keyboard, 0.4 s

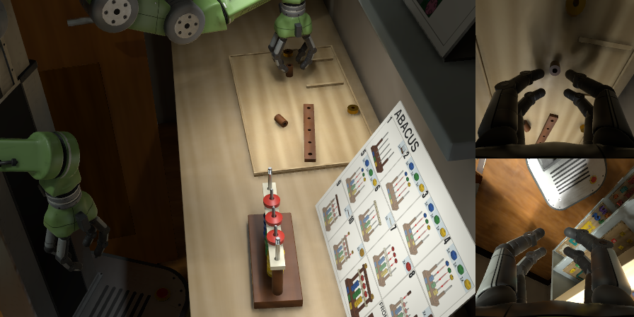R -338 940 801, 0 100 0, 69 0 72, 30, tips 18 -23 146, 18 23 147, -18 23 147, -18 -23 147. L 109 923 1420, 0 100 0, 97 0 25, 32, tips 18 24 147, 18 -24 147, -18 -24 146, -18 24 147. Base. Camera 982, -2 66 75, 100 4 0

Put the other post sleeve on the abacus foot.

L> f18
